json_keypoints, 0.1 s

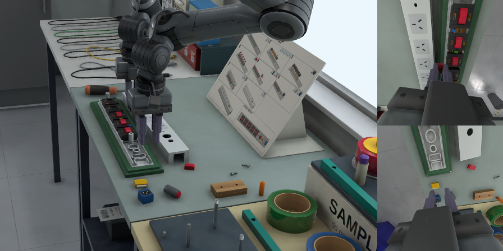R 99 -100 119, 0 0 -100, 100 -1 0, 25. L 142 203 83, -1 0 -100, -99 15 1, 13. Base. Camera -280 -1317 786, 33 83 -44, 94 -34 5
{"right": {"points": [99.4, -100.3, 239.4, 76.5, -99.8, 119.5, 121.1, -100.1, 119.3]}, "left": {"points": [143.2, 203.3, 202.8, 126.3, 205.7, 82.9, 158.5, 200.7, 82.7]}, "base": [0.0, 0.0, 0.000]}

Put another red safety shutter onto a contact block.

{"right": {"points": [99.5, -100.2, 239.3, 76.7, -99.8, 119.4, 121.2, -100.1, 119.2]}, "left": {"points": [108.5, 240.4, 201.8, 97.7, 240.4, 81.9, 117.7, 239.9, 81.8]}}
